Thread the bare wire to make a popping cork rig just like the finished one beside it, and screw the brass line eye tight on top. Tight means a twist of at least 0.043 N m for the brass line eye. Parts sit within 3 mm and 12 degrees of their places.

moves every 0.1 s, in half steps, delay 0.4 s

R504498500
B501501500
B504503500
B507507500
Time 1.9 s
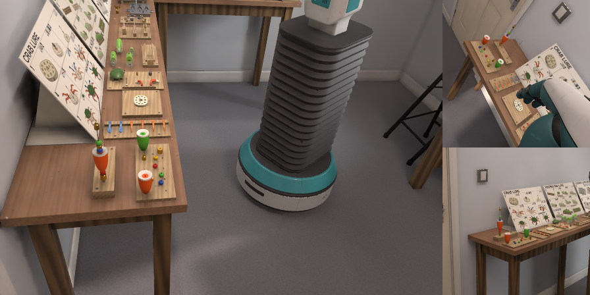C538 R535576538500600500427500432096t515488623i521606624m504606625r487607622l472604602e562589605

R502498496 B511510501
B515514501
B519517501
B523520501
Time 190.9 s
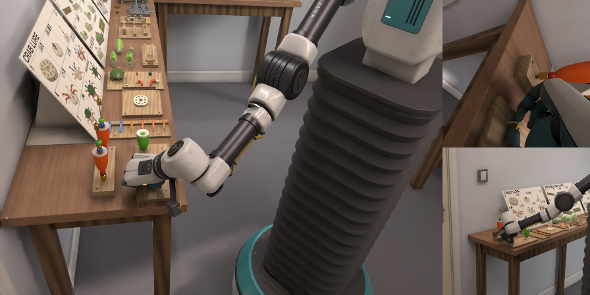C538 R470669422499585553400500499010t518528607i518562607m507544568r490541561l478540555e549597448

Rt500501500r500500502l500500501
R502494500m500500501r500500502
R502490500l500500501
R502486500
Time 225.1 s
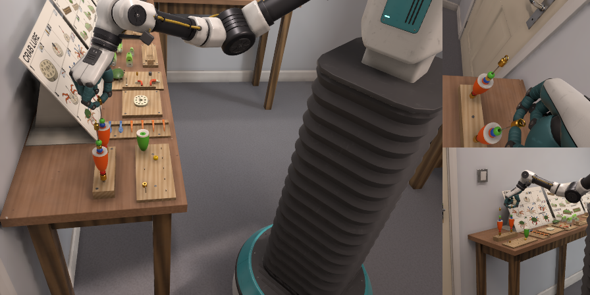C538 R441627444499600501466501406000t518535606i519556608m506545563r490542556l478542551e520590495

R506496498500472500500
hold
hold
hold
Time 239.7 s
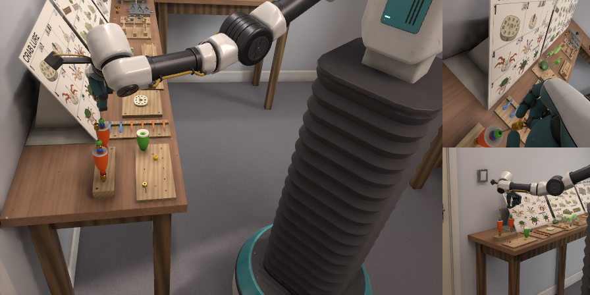C538 R442626445500600501458499591009t517530607i518565608m506543574r490540566l479539560e526581457

Ri501495500
Rt500502500i500495500
Rt500499499i500498499
Rt501503497i501497497m500500498r500501498l500501498
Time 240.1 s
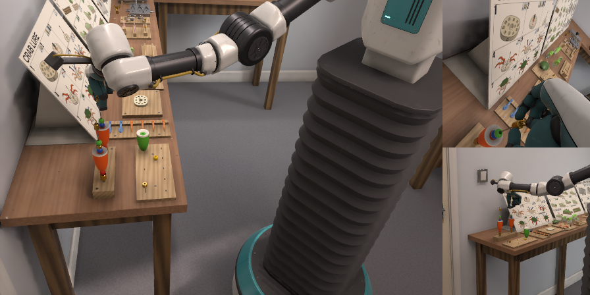C538 R442626445500600501458499591002t518534607i519559608m506543574r490540566l479539560e526581457

R502496500500496500500t501506496i501495496m500500497r500500497l501500497
R502496500500474500500t501506497m500500497l501501497
R502494502500448500500t501507497i501493497m500500497r500500497l501501497
R504494504500432500500t500507497m500500497r500500497
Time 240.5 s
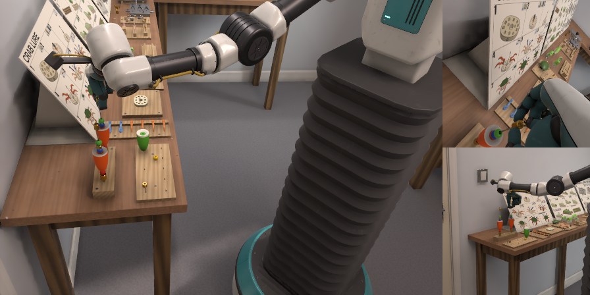C538 R442626445500600501458499591002t518533606i519556608m506543574r490540565l479539559e526581457

R502496502500416500500m500500497l500500498
R500496500500398500500m500500497r500500497l500500498
R500496500500386500500
R500496500500382500500m500500497r500501497l500501498
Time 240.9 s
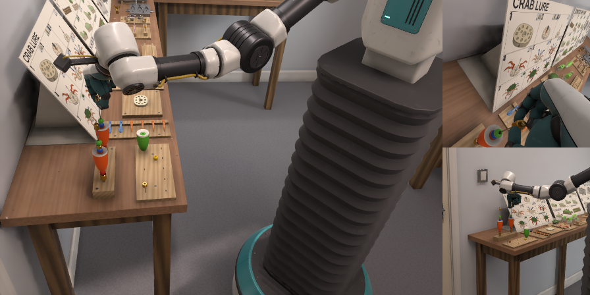C538 R441626446500600501429500571000t518535606i519556608m506543569r490540561l479540555e530591463

R500496498498382500500
R502496496498384500500m500500497l500501498
R502496496498384500500m500501498r499501499
R502498496498388498500
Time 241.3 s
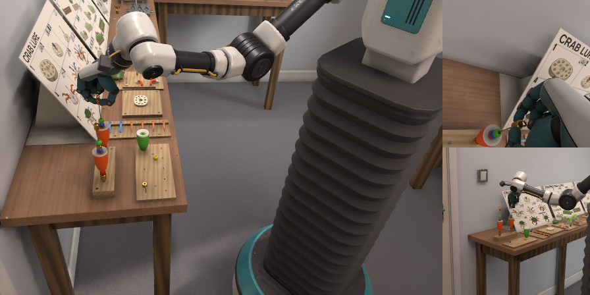C538 R441626446500600502401500512000t518535606i519556608m506543566r490540559l479540553e533602479

R502498498498394498500
R504498498498400498500m500501499r500501499
R504496498498406498500
R504496498498418498500
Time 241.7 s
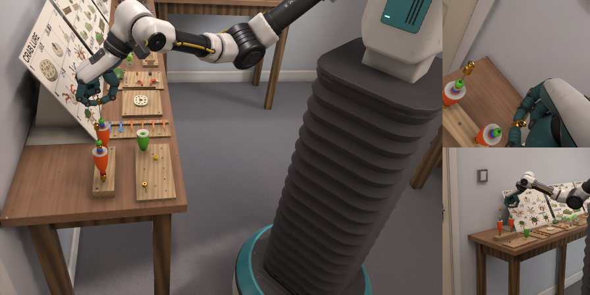C538 R440626445499600501421500438000t518535606i519556608m506544563r490542557l478541551e528599495

R504498498500430498500
R504498500500440498500
R506496498500446498500
R506496498500464500500
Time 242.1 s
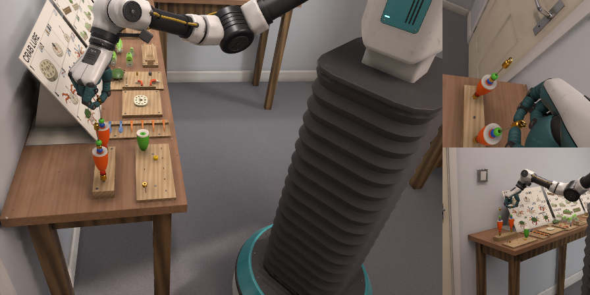C538 R440626444499600500473500404001t518535606i519556608m506545562r490542556l478541551e519589494

R506496500
hold
hold
hold
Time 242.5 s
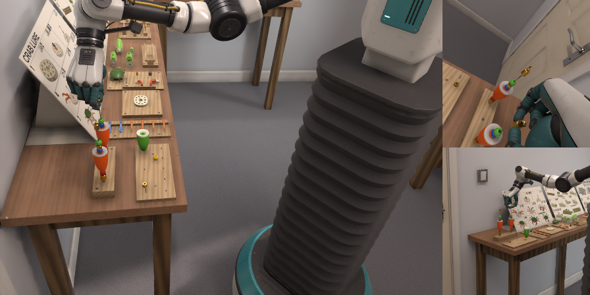C538 R441626444500600500508500400001t518535606i519556608m506545562r490542556l478541551e513576484

hold
R504496498500504500500t500505498i501495497
R504496498500510500500t500502499i500498499
R504496500500528500500t500499500i500501500
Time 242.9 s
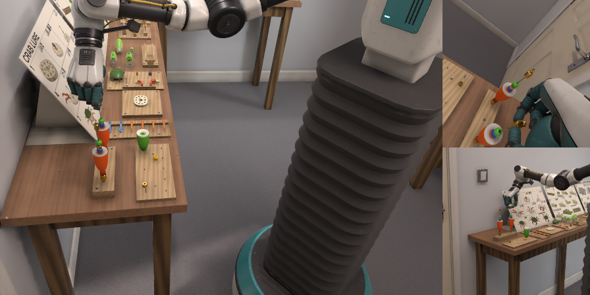C538 R441626444500600500509500400001t518535606i519556608m506545562r490542556l478541551e513576484

R504496504500546500500t500497500i500503500
R506496504500558500500t500494500i500505500
R506494502498566500500t500493502i499508500m500499505r500500503l500500503
R506494500498578502500t500497501i499506500m500498507r500499504l500499503
R504494500500590502500i499503500m500499508r500498507l501498506
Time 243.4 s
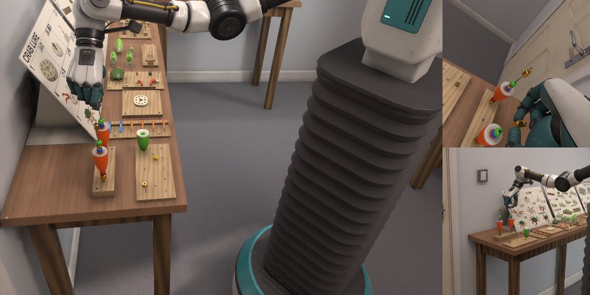C538 R440626444500600500492500400003t518533606i519558608m506545562r490542556l478541551e516583489

R506496500500600500500t500502499m500500506
R504496500500606500500m500500505r500499505l500500503
R504496500500612500500r500500502l500500502
R506496500500616500500r500500502l500500502
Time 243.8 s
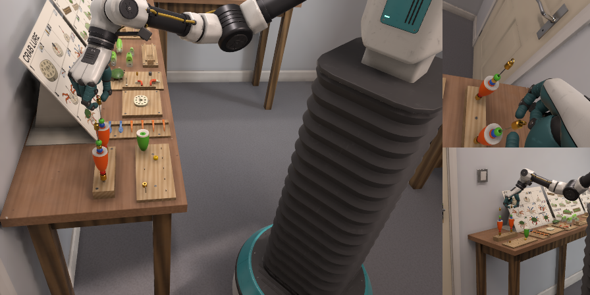C538 R441626445500600500451500413012t518528607i518565608m506544568r490542559l478541554e524595497

R506496500502616500500
R504498500502618500500
R504498498502618500500
R504498498502616500500
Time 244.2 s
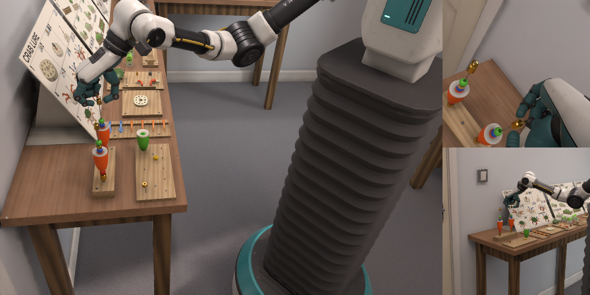C538 R441626445500600500406500467010t518529606i518565608m506543574r490540565l478540558e532602489

R506496498504606500500
R506494498504590500500
R506494498502578498500
R506494500500558498500
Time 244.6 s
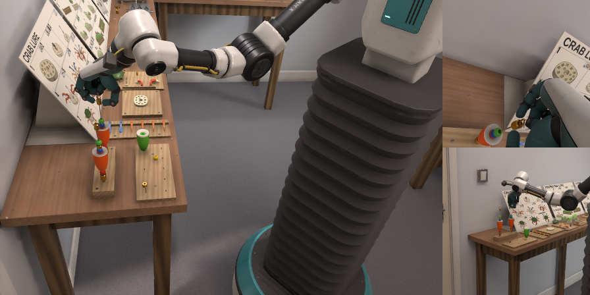C538 R441626445500600499410500544010t518530606i518565608m506543574r490540566l479539559e532597470

R506494502500532500500
hold
hold
R504496500
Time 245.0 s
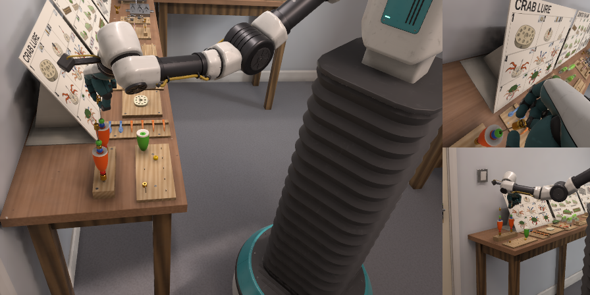C538 R442626445500600500454500589010t518530606i518565608m506543574r490540566l479539559e527583458

Rt500504500i501495500
hold
Ri500495500
Rt500502500i500495500
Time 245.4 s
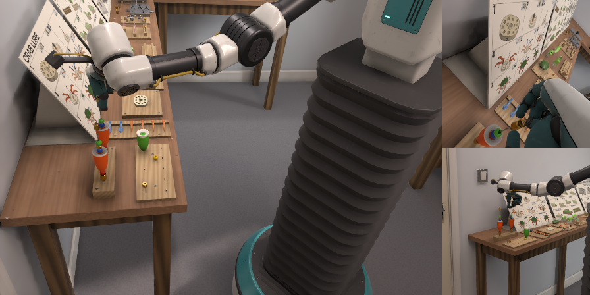C538 R442626445500600500458500591010t518530606i518565608m506543574r490540566l479539559e526582457

Ri500495500
Rt500502500i501495500
R504496500500494500500t500499499i500499499
R502496500500472500500t500502498i500498497m500500499r500500499l500500499
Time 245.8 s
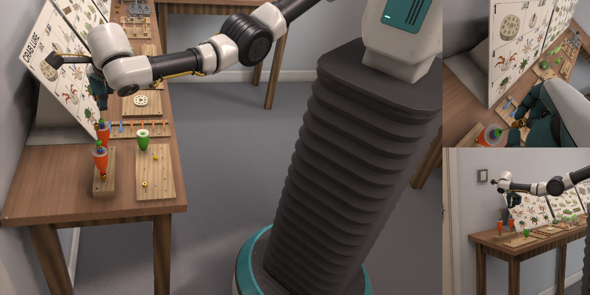C538 R442626445500600500458500591002t518534606i518558608m506543574r490540566l479539559e526581457

R502496502500446500500t500504498i500496497m500500497r500500497l501500497
R502496502500426500500t500504498i501497498
R502494502500410500500t500503499i500496499m500500497r500500497
R502496500500394500500t500502500i500498500m500500497r500500497l500500498
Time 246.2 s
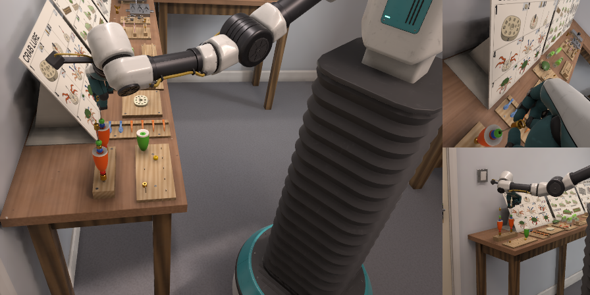C538 R442626445500600500448500585002t518534606i519557607m506543573r490540565l478539559e527584458

R502496500500386502500t500502499i500497499m500500497l500500498
R502496498500382502500t500503499m500500497r500501497l500500498
R500496498500382500500t500503498i501496498m500500497l500501498
R500498498498382500500t500504498m500500497r500501498
